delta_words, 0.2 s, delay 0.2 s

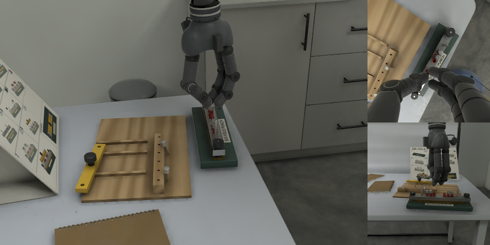R 45 444 915, 6 100 3, 88 -6 48, 0, tips 0 -11 176, 15 8 178, -15 10 178. Camera 553, -2 48 88, 100 3 0

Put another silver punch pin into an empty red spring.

R left 4 up 12 near 6 cw 6 open 2t500497500i500504500m500504500
